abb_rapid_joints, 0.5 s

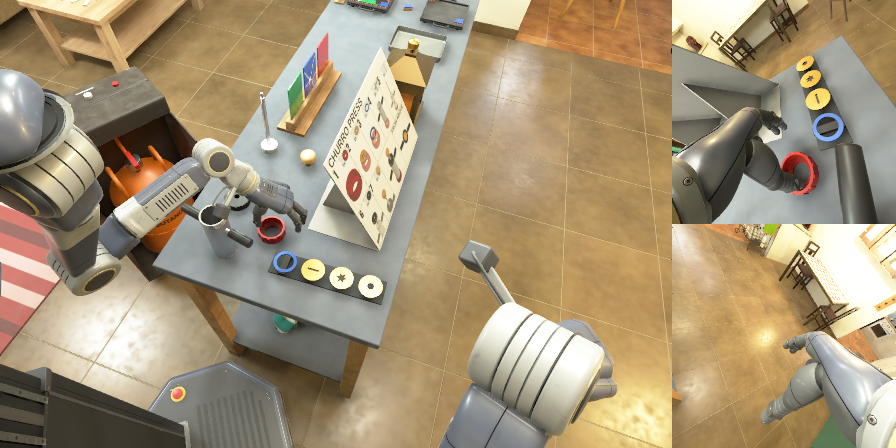R joints 29 74 -48 89 42 -101 34, 582 -168 385, 0 0 -100, 100 0 0, 96, tips 15 -12 123, 24 105 124, 6 106 125, -10 40 66, -21 39 60. L joints -38 -16 67 107 42 -74 -47, 365 319 68, -1 0 -100, -94 35 1, 78, tips 15 0 124, 24 -93 126, 6 -93 125, -10 -41 62, -22 -39 56. Torso joints 713. Base. Camera 309 -202 874, 19 50 -84, 95 -31 3
T_ROB_R: MoveAbsJ [28.8,73.7,-48.0,89.2,41.7,-100.6,34.3], vmax, fine, tool0;
T_ROB_R: g_MoveTo 96.0;
T_ROB_R: Set_thumb [15.1,-12.3,123.0];
T_ROB_R: Set_index [23.9,105.4,124.4];
T_ROB_R: Set_middle [6.1,106.3,125.3];
T_ROB_R: Set_ring [-10.1,39.8,66.3];
T_ROB_R: Set_little [-21.4,38.8,59.6];
T_ROB_L: MoveAbsJ [-37.5,-16.1,66.6,106.6,41.6,-74.1,-47.4], vmax, fine, tool0;
T_ROB_L: g_MoveTo 78.2;
T_ROB_L: Set_thumb [15.2,0.2,124.4];
T_ROB_L: Set_index [23.9,-93.1,125.7];
T_ROB_L: Set_middle [6.1,-92.9,125.5];
T_ROB_L: Set_ring [-10.2,-41.1,62.0];
T_ROB_L: Set_little [-21.9,-39.5,55.7];
Set_torso [712.8];
Set_base [0.0,0.0,0.0];

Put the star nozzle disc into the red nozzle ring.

T_ROB_R: MoveAbsJ [28.8,73.6,-48.0,89.1,41.7,-100.5,34.3], vmax, fine, tool0;
T_ROB_R: Set_thumb [14.9,-12.0,123.1];
T_ROB_R: Set_index [23.6,105.5,124.3];
T_ROB_R: Set_middle [5.5,106.3,125.3];
T_ROB_R: Set_ring [-10.2,40.0,66.2];
T_ROB_R: Set_little [-21.0,38.8,59.9];
T_ROB_L: MoveAbsJ [-33.6,-8.2,29.4,108.8,-11.0,-68.1,25.9], vmax, fine, tool0;
T_ROB_L: g_MoveTo 78.1;
T_ROB_L: Set_thumb [15.2,0.4,124.4];
T_ROB_L: Set_index [23.8,-93.6,125.7];
T_ROB_L: Set_middle [6.1,-93.2,125.5];
T_ROB_L: Set_ring [-10.2,-41.0,65.1];
T_ROB_L: Set_little [-21.6,-39.5,59.3];
Set_base [0.1,-0.2,0.0];
